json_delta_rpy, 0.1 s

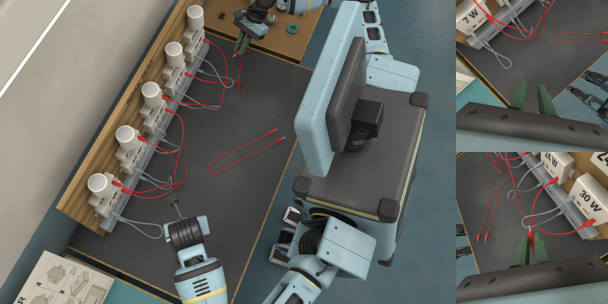R 508 -339 216, 18 54 -82, 94 -33 -1, 11. L 401 317 298, 19 -24 -95, -81 -58 -1, 24. Base. Camera 219 489 1446, 13 -34 -93, -92 -39 1

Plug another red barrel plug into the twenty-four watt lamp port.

{"right": {"position": {"x": 11.3, "y": -1.9, "z": 5.7}, "rotation": {"roll": 0.1, "pitch": 0.0, "yaw": -7.1}, "grip": 0.00}}
